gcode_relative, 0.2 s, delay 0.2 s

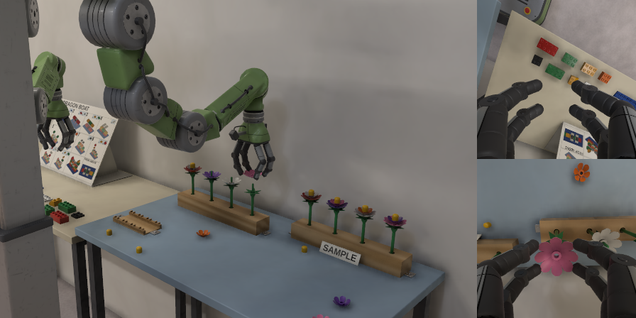R 563 -181 960, 0 0 -100, 7 100 0, 42, tips 18 -29 147, 18 29 146, -18 29 146, -18 -29 146. L 333 441 976, 0 0 -100, -38 93 0, 36, tips 18 26 147, 18 -26 147, -18 -25 147, -18 26 147. Base. Camera -650 -1084 1453, 75 59 -29, 62 -78 1

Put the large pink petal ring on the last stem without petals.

T1 G91 G1 X0.1 Y-0.3 Z-12.4 A0.0 B0.0 C0.0 S27.0
